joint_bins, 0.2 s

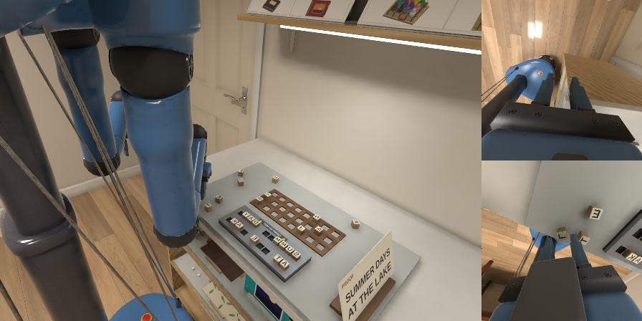R joints -49 1 110 0 -110 12, 311 52 906, 0 0 -100, 60 -80 -1, 34. L joints 55 -7 121 0 -113 -145, 249 459 919, 0 0 -100, 100 0 0, 34. Torso joints 752. Base. Camera -104 -613 1502, 59 63 -51, 75 -66 4

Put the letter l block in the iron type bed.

129 126 122 128 135 127 92 128 128 128 128 128 128 92 128 128 128 128
